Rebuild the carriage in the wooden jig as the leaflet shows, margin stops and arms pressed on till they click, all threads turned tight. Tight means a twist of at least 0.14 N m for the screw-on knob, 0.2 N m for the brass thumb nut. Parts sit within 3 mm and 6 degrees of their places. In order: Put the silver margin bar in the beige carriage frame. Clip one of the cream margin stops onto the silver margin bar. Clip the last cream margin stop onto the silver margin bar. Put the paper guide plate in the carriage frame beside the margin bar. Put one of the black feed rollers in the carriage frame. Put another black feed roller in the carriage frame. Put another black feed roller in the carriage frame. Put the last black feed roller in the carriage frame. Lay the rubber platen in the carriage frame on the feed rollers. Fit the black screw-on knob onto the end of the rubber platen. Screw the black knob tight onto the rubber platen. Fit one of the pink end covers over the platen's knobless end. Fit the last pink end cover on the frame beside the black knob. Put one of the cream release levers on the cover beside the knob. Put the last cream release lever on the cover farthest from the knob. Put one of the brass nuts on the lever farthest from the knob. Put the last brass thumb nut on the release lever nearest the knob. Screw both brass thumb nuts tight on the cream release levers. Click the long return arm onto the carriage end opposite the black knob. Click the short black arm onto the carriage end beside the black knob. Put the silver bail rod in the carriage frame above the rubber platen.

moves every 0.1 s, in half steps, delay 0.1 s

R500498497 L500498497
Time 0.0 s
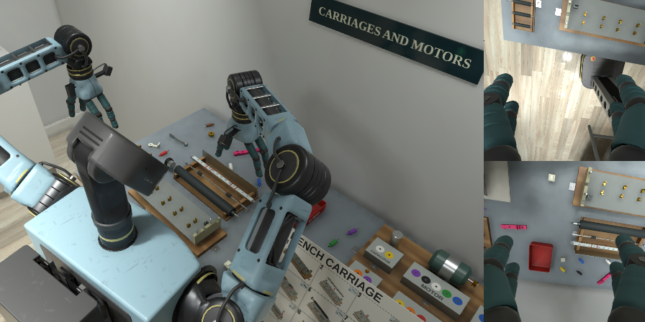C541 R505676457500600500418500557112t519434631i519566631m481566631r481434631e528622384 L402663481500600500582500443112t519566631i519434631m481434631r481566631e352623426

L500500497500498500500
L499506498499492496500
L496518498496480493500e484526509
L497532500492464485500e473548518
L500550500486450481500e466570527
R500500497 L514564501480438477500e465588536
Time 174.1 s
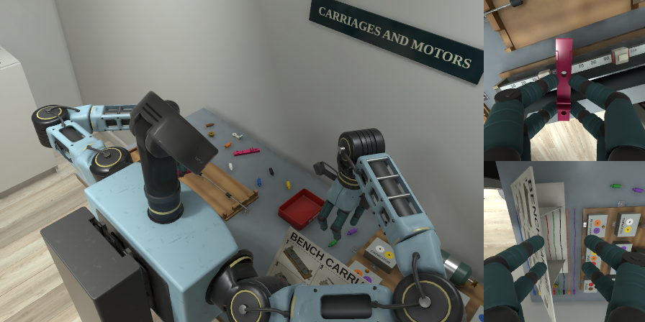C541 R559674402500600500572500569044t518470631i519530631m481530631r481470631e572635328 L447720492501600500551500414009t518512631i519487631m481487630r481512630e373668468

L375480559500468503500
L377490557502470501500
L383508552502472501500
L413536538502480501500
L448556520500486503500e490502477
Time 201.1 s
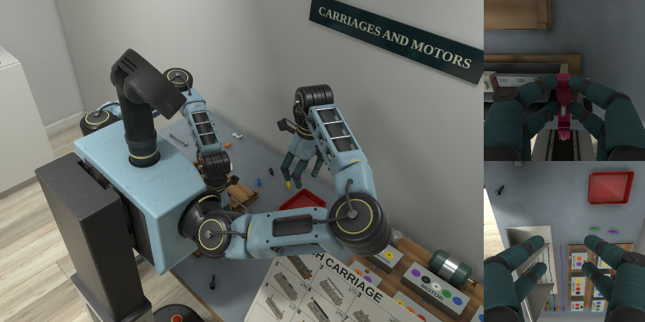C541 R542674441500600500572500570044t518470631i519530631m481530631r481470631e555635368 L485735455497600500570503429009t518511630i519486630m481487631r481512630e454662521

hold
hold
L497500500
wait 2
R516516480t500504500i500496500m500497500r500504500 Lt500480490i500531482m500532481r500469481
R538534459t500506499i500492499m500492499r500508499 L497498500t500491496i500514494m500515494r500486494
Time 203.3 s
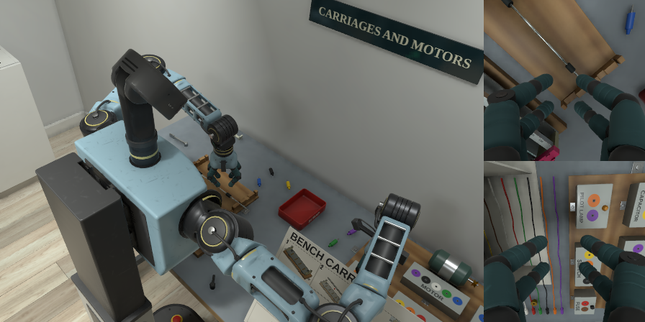C541 R588714396499600500572500570036t518474631i519526631m481526631r481473631e543671335 L492728494502599512599497510025t518521631i519479632m481479631r481520631e431658533

R498498499 L516516616512404476500e467508509
L517514615511406473500e471510507
L516514614510406472500e478514505
L516514614508406471500
L517514615508406468500
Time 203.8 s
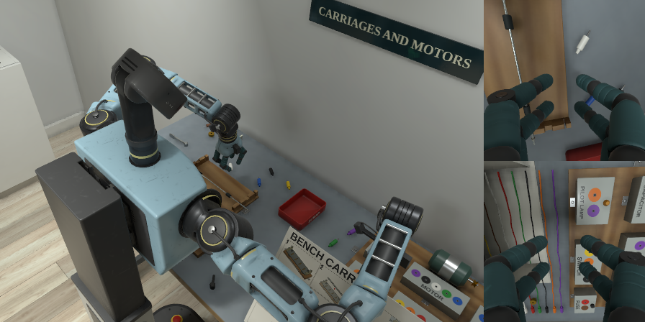C541 R589715395500600500572500570036t518474631i519526631m481526631r481473631e543671335 L497732521507597523564478574025t518521631i519479632m481479631r481520631e423660535

L518516618507408467500
L518516618506408464500
L518516620505410463500
L520516624504410460500
L520516630504412460500
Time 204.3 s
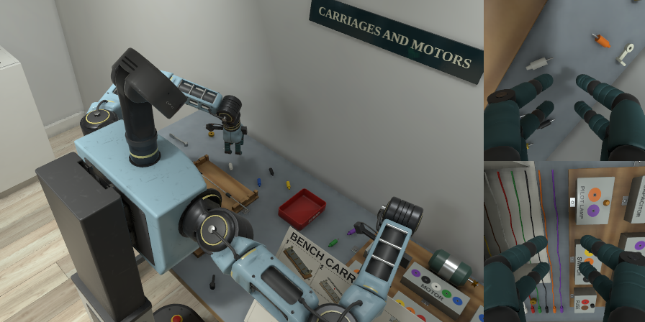C541 R589715395500600500572500570036t518474631i519526631m481526631r481473631e543671335 L501735546511594533498467595025t518521631i519479632m481479631r481520631e421665536

L521516633503414458500e515522497
L519520634502420460500e529524496
L522524631502428463500
L522534609502444468500
L521542582502458476500
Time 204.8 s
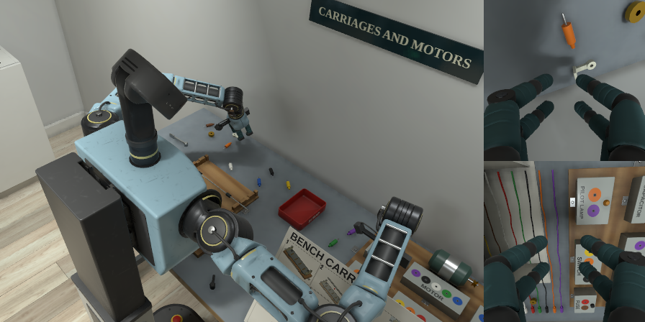C541 R589715395500600500572500570036t518474631i519526631m481526631r481473631e543671335 L505739571514590540443475578025t518521631i519479632m481479631r481520631e424669535

L513536547
hold
L501506506503498497500
L498500499
hold
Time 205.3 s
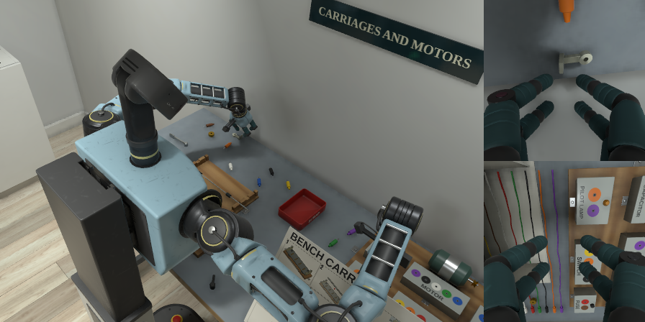C541 R589715395500600500572500570036t518474631i519526631m481526631r481473631e543671335 L508744582516589543427481565025t518521631i519479632m481479631r481520631e430674533

hold
L497516500t500495500i500506500m500505500r500496501
L497532500501498498500
L496536499t500495500i500506500m500505500r500495500
L498528499t500495500i500506500m500505500r500494500
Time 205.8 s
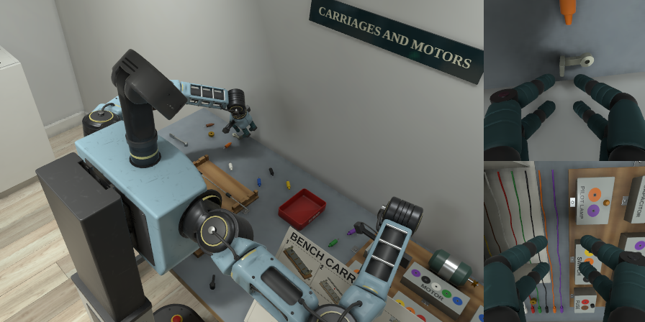C541 R589715395500600500572500570036t518474631i519526631m481526631r481473631e543671335 L508747582516588544426481565016t518516631i519484632m481483631r481518632e430676533

L497516497t500495500i500506500m500505500r500494500
L497508500t500495500i500506500m500505500r500494500
Lt500495500i500506500m500505500r500494500
Lt500495500i500506500m500505500r500494500
Lt500495500i500501499m500505500r500494500
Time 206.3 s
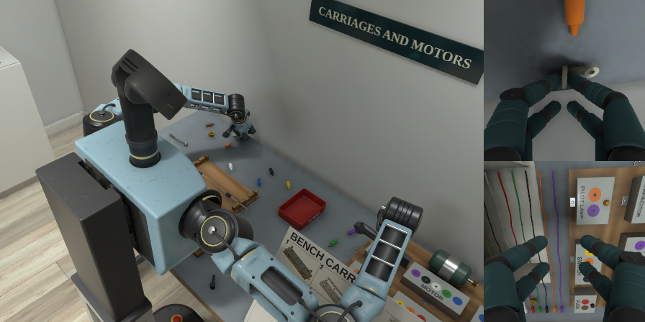C541 R589715395500600500572500570036t518474631i519526631m481526631r481473631e543671335 L508750582516588545426481565004t518510631i519490632m481489631r481510631e431677532

Lt500500499m500505500
L497504500t500495498i500511496m500506498r500494497
Lt500488494i500523489m500517491r500483490
Lt501481490i500532481m500526483r500473482
L496500499t501479488i500533478m500528480r500472480
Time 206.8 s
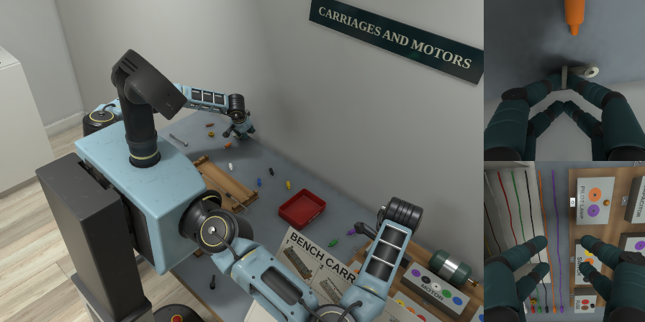C541 R589715395500600500572500570036t518474631i519526631m481526631r481473631e543671335 L508750582516588545426481565000t518508631i519492632m481494631r481505631e431677532

L494488498500502500500m500527481
L492472491501508506500
L485458467503528518500t500482491i500529482m500524485r500476484
L482456436505550532500t500488495i500521489m500515491r500484491
L477462411506570546500t500490496i500519491m500513493r500486493
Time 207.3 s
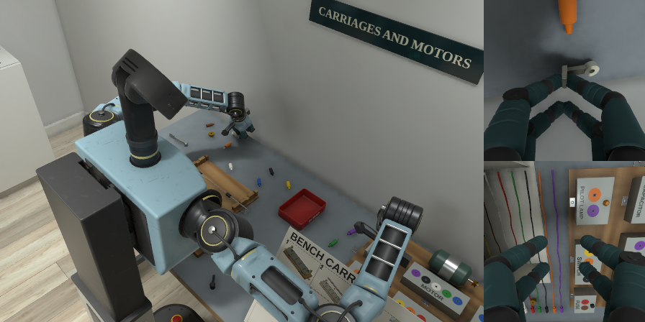C541 R589715395500600500572500570036t518474631i519526631m481526631r481473631e543671335 L507747580515588544430478568000t519508630i519493632m481494630r481504630e429675533

L477470401505584553500t500487494i500522488m500516490r500483490e488460506
L478476400506590556500t500485492i500525486m500520488r500481488e497462503
L479480403503592557500t500483491i500527483m500523486r500478486e504464501
L481482407502592558500t500481490i500530481m500525484r500475484
L481482410499594558500t500480489i500532478m500527482r500473481
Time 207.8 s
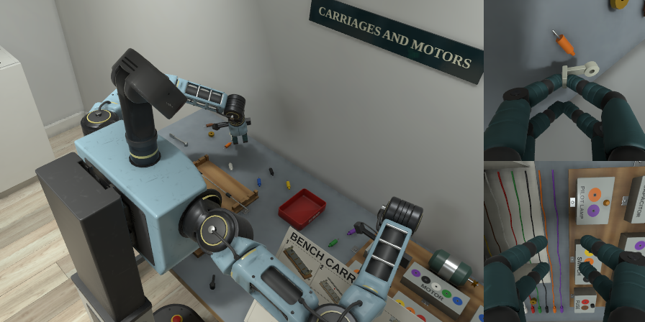C541 R589715395500600500572500570036t518474631i519526631m481526631r481473631e543671335 L503741561508590542489459591000t518508631i519492632m481494630r481504630e426667535

L483484414497594557500
L483486416494594557500
L483484419491594555500
L483484419489596555500
L484484422488596552500
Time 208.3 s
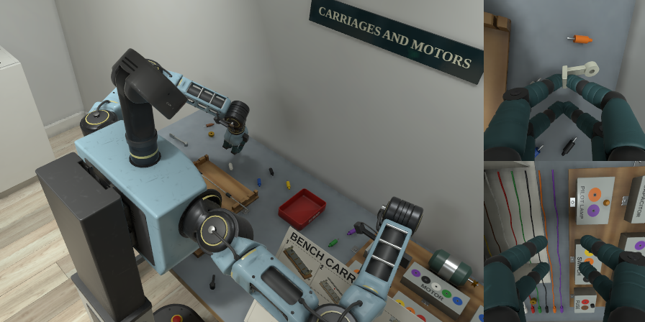C541 R589715395500600500572500570036t518474631i519526631m481526631r481473631e543671335 L499737542497592538568474569000t518508631i519493632m481494630r481504630e430661534

L484486422487596551500e533478488
L485486423485594550500e534478487
L485486423482594550500e535480485
L484486425480594550500
L484486425476594548500
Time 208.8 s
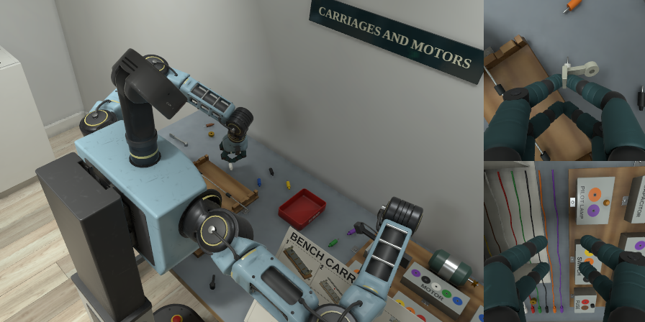C541 R589715395500600500572500570036t518474631i519526631m481526631r481473631e543671335 L497734527488593535599507515000t518508631i519493632m481494630r481504630e435657532

L484486425475594547500
L484486425473594545500
L482484424472596544500
L482484424470594543500
L484484422467594543500
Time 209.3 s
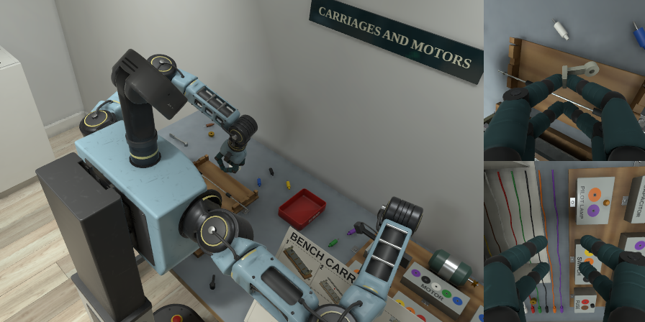C541 R589715395500600500572500570036t518474631i519526631m481526631r481473631e543671335 L493731509477593530572536441000t518508631i519493632m481494630r481504630e443655528

L483486419466594542500
L485484418463594542500
L481484415462592541500
L481484412458592538500
L479484408457592537500
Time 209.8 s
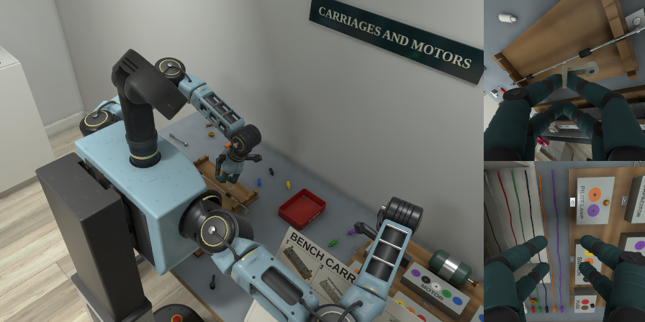C541 R589715395500600500572500570036t518474631i519526631m481526631r481473631e543671335 L490728494469591526513531406000t518508631i519493632m481494630r481504630e449656524

L480482404455592536500e546512465
L480480398455590536500e552494455
L478482397456582531500e549488452
L479482403460572527500
L483488432472548518500
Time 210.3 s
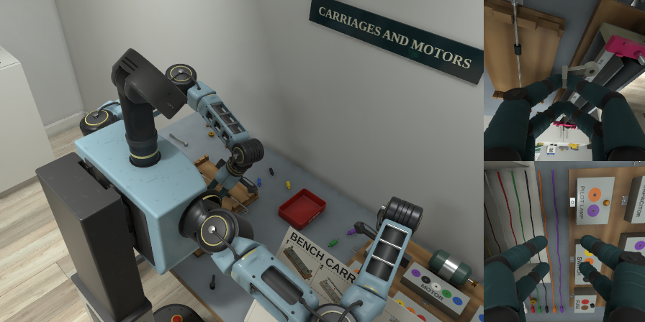C541 R589715395500600500572500570036t518474631i519526631m481526631r481473631e543671335 L486724473460589521447496416000t518508631i519493632m481494630r481504630e459657517

L491492464
hold
L497500500497500500500t500485493i501525485m500520488r500480488
Lt500491496i501517492m500512494r500489494
hold
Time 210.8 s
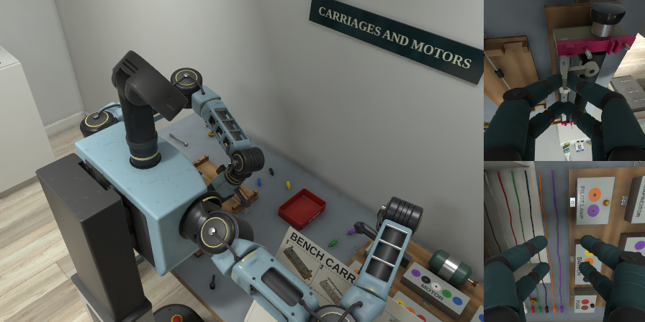C541 R589715395500600500572500570036t518474631i519526631m481526631r481473631e543671335 L485723464457588519431481430000t518508631i519493632m481494630r481504630e463657513

Lr500488494
L500498497
L502500494
L505500491499502502500
L506500489
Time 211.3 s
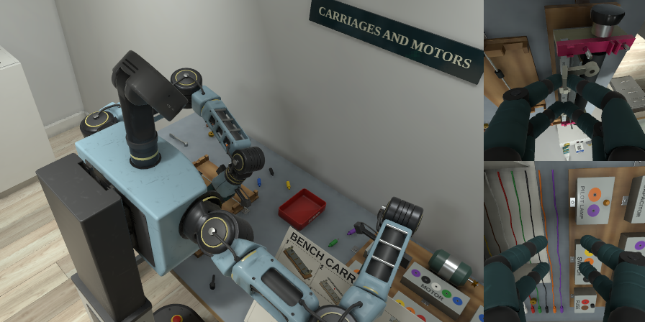C541 R589715395500600500572500570036t518474631i519526631m481526631r481473631e543671335 L485723464457588519431481430000t518508631i519492632m481494630r481505630e463658513

L508500491497502500500
L505500494
hold
L498504499
L497508500
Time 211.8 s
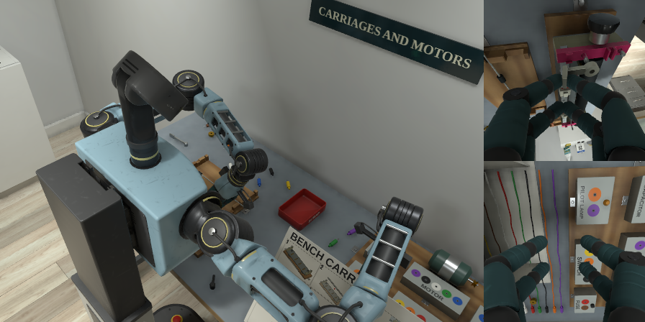C541 R589715395500600500572500570036t518474631i519526631m481526631r481473631e543671335 L487723462457588518431480431000t518508631i519492632m481494630r481505630e464658511

L497512500
L497512500
L497512500
L497512500
L497512500
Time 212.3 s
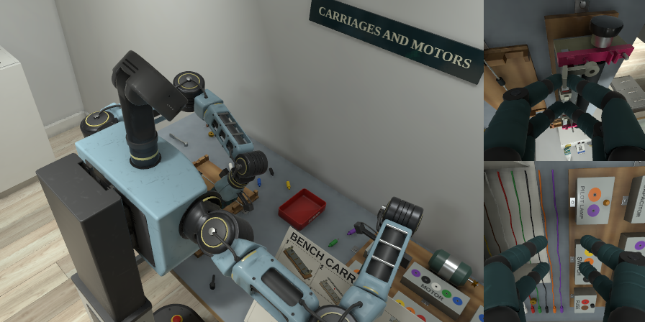C541 R589715395500600500572500570036t518474631i519526631m481526631r481473631e543671335 L487726462457588518431480431000t518508631i519492632m481494630r481505630e464660511

L497512500
L497512500
L497512500
L496512499
L497500500t500489496i501520490m500514493r500486493
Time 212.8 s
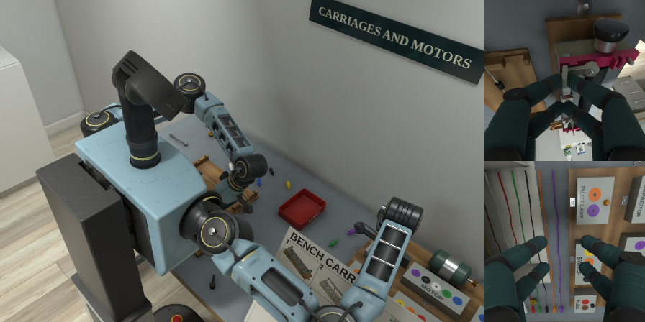C541 R589715395500600500572500570036t518474631i519526631m481526631r481473631e543671335 L487728462457588518431480431000t518508631i519492632m481494630r481505630e465661511

L497498500t500487495i501522488m500517491r500483491
Li501523488
Li501523487
Li501523487
hold
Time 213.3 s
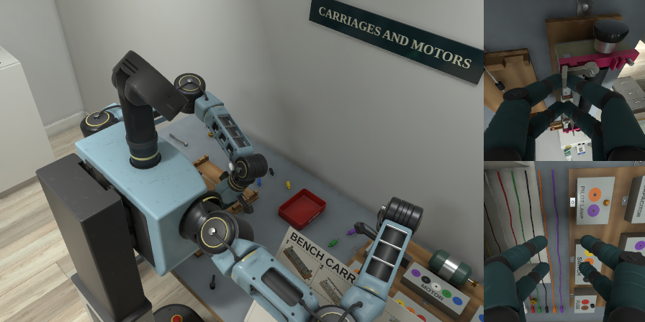C541 R589715395500600500572500570036t518474631i519526631m481526631r481473631e543671335 L487728462457588518431480431000t518508631i519492632m481494630r481504630e465661511

Lt500489495i501520490m500514493r500486493
L494502501500496500500t500491496i501518491m500512494r500488494
L492502501500490500500i501518491
L492504501500490500500t500490495i501519490m500514493r500487493
Lt500488494i501523487m500517491r500483490
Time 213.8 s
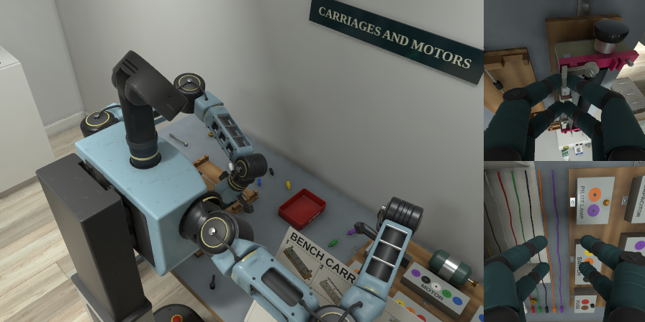C541 R589715395500600500572500570036t518474631i519526631m481526631r481473631e543671335 L486728462456588516433480429000t518508631i519492632m481494630r481505630e464661511

L498504499500506500500t500486493i501526485m500520489r500480488
L501502498500518500500t501484492i501528483m500522487r500478486
L503502497502520501500t501482491i500531480m500525484r500475484
L500504497t500480489i500533477m500527482r500473481
L497504500500502500500
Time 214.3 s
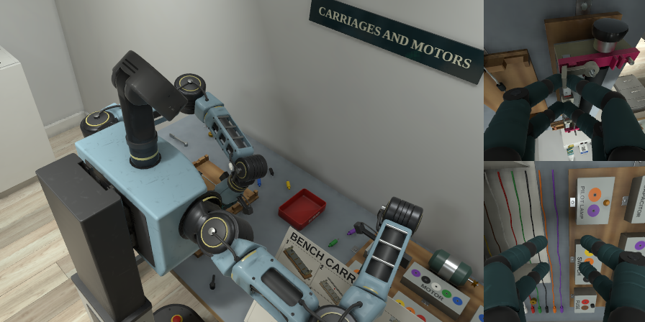C541 R589715395500600500572500570036t518474631i519526631m481526631r481473631e543671335 L487728462457588519428480433000t518508631i519492632m481494630r481504630e465661511

L493506502500492500500
Lr500473482
L493506502
hold
hold
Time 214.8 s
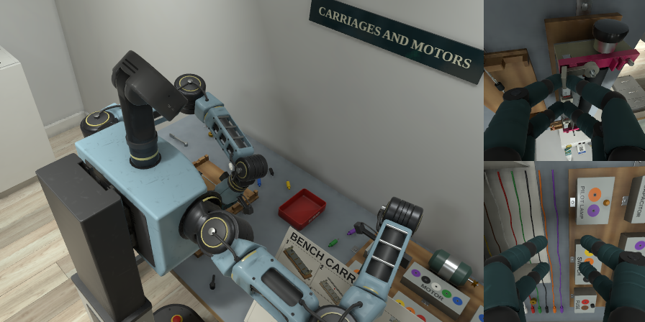C541 R589715395500600500572500570036t518474631i519526631m481526631r481473631e543671335 L487728462456588518430479431000t518507630i519492632m481494630r481504630e465661511

Re500488500 L496482502
L493460502
L487458510501498498500
L480474515504498498500t500486493i500526484m500520488r500480488
L483490515t500492497i500518491m500512494r500488494
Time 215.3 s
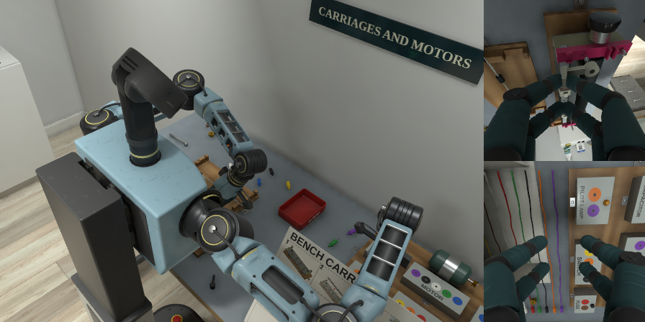C541 R589715395500600500572500570036t518474631i519526631m481526631r481473631e543670335 L486723463456588518431480431000t518507630i519493632m481494630r481504630e464658511

L490496510
Lr500488494
hold
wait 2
L498500499498500499500
L501502496497500497500
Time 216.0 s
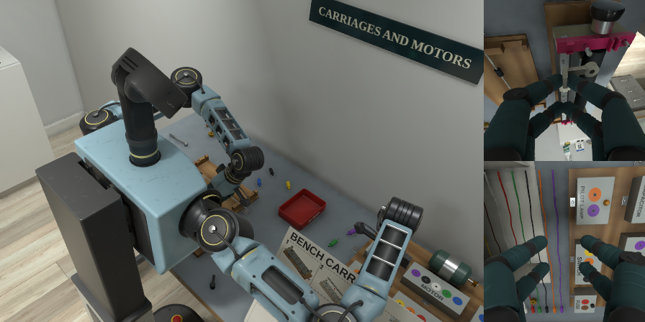C541 R589715395500600500572500570036t518474631i519526631m481526631r481473631e543670335 L484722465457588519431481430000t518509631i519492632m481493630r481504630e462657513

L504502493
L508504491495500496500
L509504489495500496500
L508504491495500496500
L502502494
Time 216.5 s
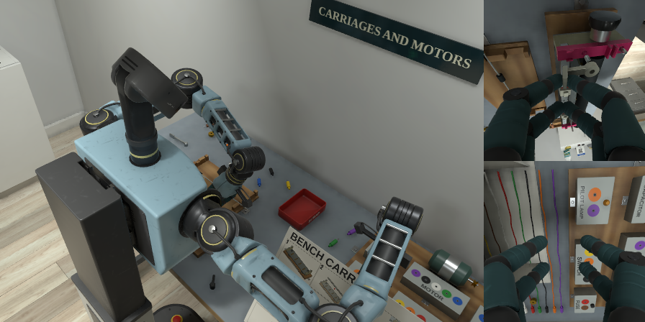C541 R589715395500600500572500570036t518474631i519526631m481526631r481473631e543670335 L486723463458589516430480431000t518509631i519492632m481493630r481504630e463658513

L498502499
L497506500
L497510500
L497512500
L496512499
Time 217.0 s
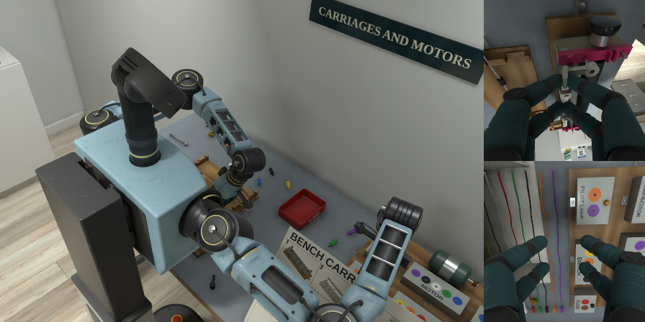C541 R589715395500600500572500570036t518474631i519526631m481526631r481473631e543670335 L487725462459590516430480431000t518509631i519492632m481493630r481504630e463659513

L497512500
L497512500
L497512500
L497512500
L497512500
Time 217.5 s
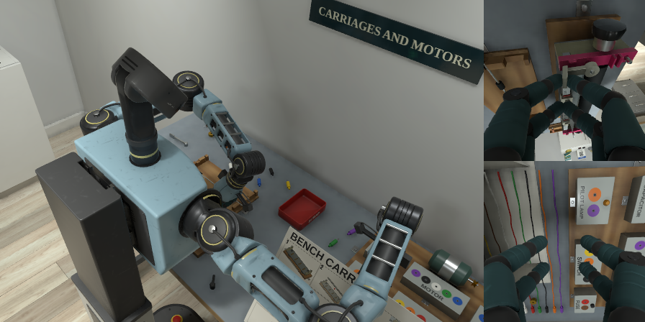C541 R589715395500600500572500570036t518474631i519526631m481526631r481473631e543670335 L487727462459590516430480431000t518508631i519492632m481493630r481504630e463660512

L497498500t501489495i500521488m500515492r500485492
Lt501490496i500518490m500513494r500488493
hold
L497498500i500518491r500488494
hold
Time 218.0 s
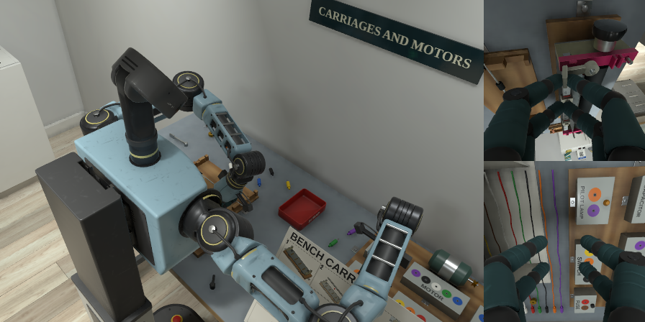C541 R589715395500600500572500570036t518474631i519526631m481526631r481473631e543670335 L487727463459590516430480431000t519509631i519493632m481493630r481505630e463660512

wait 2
L496502499498502499500
L496506499497502500500
L496508499
L498510499
L498510499i500519490r500486493
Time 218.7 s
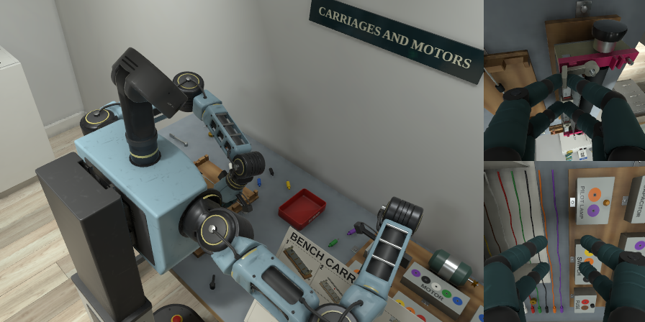C541 R589715395500600500572500570036t518474631i519526631m481526631r481473631e543670335 L487728462459590515430479432000t519508631i519492632m481494630r481505630e463660513

L497500500t500487494i500522487m500517491r500483490
Lt500485493i500525485m500520489r500480488
hold
hold
Lr500481489
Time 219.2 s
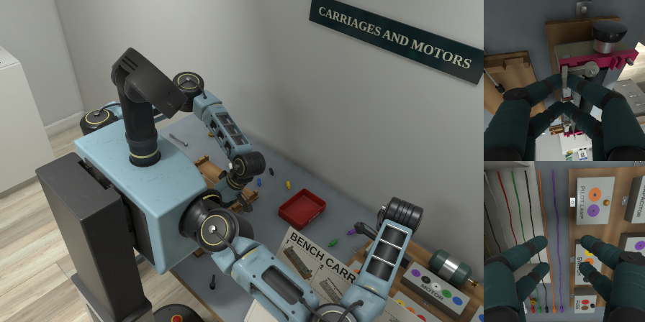C541 R589715395500600500572500570036t518474631i519526631m481526631r481473631e543670335 L487728462459590515430479432000t518508631i519493632m481494630r481504630e463661513

hold
Lt500486494i500524486m500519490
L496500499501496498500t500491496i500518491m500512494r500488494
L493502499501490498500
L492502501501488498500
Lt500490496i500520490m500514493r500486493
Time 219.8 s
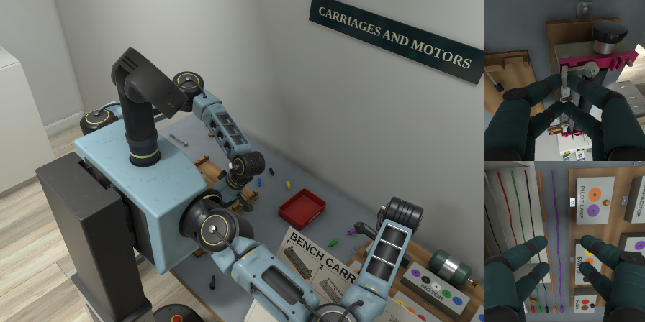C541 R589715395500600500572500570036t518474631i519526631m481526631r481473631e543670335 L486728462459590514432480430000t518508631i519492632m481494630r481505630e463660513

L497502500500504500500t500488495i500523487m500517491r500483491
L503502497500518500500t500486494i500526485m500520489r500480489
L504502495500522500500t500484492i500528482m500522486r500478486
Lt500482491i500531480m500525485r500475484
L498504499500504500500t500480489i500533477m500527482r500473481
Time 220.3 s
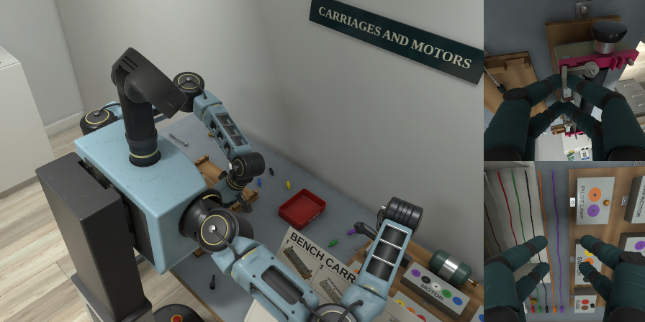C541 R589715395500600500572500570036t518474631i519526631m481526631r481473631e543670335 L487728462460590517428480434000t518508631i519493632m481494630r481504630e464660512

L494504501500492500500
L493504502500490500500t500486494i500525485m500519489r500481489
Lt500492497i500518491m500512494r500488494
hold
Lt500491496
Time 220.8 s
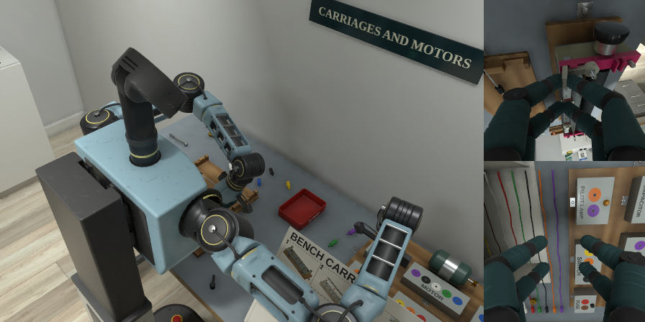C541 R589715395500600500572500570036t518474631i519526631m481526631r481473631e543670335 L487729462459590516430480431000t518508631i519492632m481494630r481504630e463661512

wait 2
Lt500493498i500513494m500509496r500491496
Lt500498499i500504498m500503499r500497499
L498498499t500501500i500499500m500499500r500501500
L498494499t500504500i500497500m500497500r500503500
L504480498t500505500i500494500m500495500r500506500
L506466499503496500500t500512500i500487499m500490500r500513500
